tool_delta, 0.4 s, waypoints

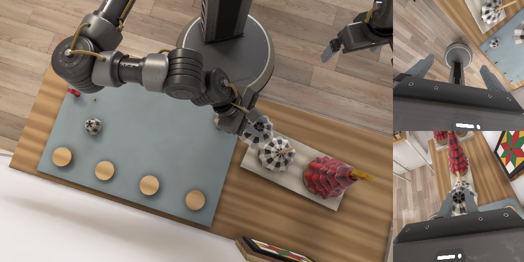R 162 866 148, 64 71 -29, -41 0 -91, 28. L 363 773 312, 0 100 0, -97 0 -23, 110. Base. Camera 1182, 0 99 16, 100 0 0

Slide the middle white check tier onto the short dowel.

R567503568498500502494 L500500500500500500500 B500500500
